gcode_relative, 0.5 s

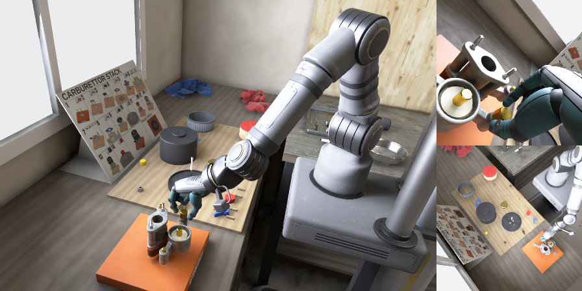R 403 264 937, 11 -2 -99, 99 -10 11, 13, tips 13 21 105, 13 57 105, 5 37 62. Base. Camera 209 779 1430, 21 -84 -49, -95 -29 9

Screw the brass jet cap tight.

G91 G1 X-0.4 Y0.1 Z0.1 A0.0 B0.1 C11.2 S8.3
M100 (thumb) -0.2 6.1 0.8
M100 (index) 0.1 -2.2 1.0
